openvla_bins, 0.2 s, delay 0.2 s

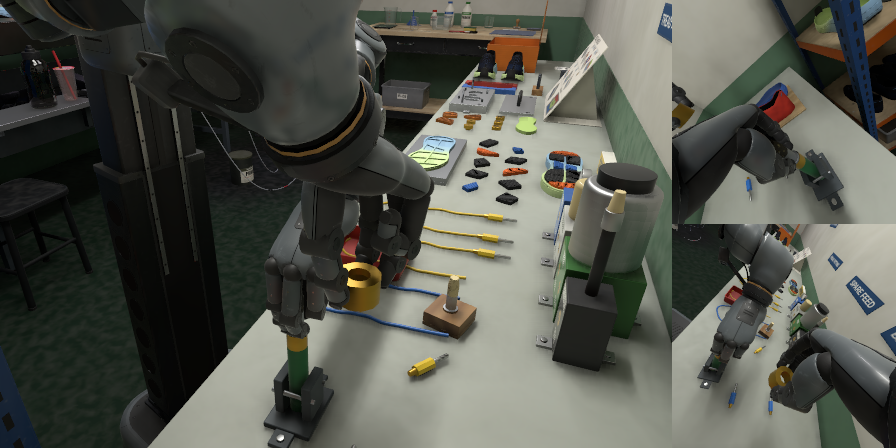R 15 41 380, -2 89 46, 63 -35 70, 26, tips 17 26 123, 25 68 125, 6 69 124, -14 43 56. L -42 101 544, -2 90 43, 36 -39 84, 12, tips 17 -31 124, 25 -59 126, 6 -59 125, -13 -41 66. Base. Camera 487, 0 -89 -46

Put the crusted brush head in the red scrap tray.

128 128 128 128 128 128 31 128 128 128 128 128 128 128 128 128 128 128 128 128 126 128 128 128 128 9 129 121 127 128 132 128 128 128 126 128 128 128 128 128 128
